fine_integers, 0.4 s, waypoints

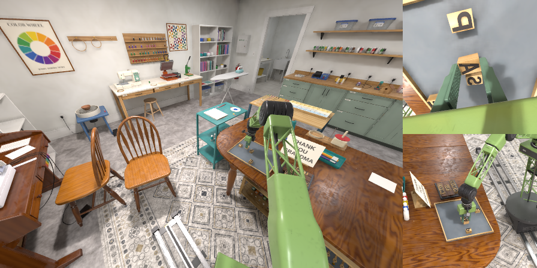R 1053 188 45, 1 0 -100, 94 -34 1, 35. Base. Camera 21 228 879, 75 31 -59, 38 -93 0
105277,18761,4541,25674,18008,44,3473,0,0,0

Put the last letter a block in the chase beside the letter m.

100699,11479,6541,25686,18022,-36,2186,-20,-23,-5
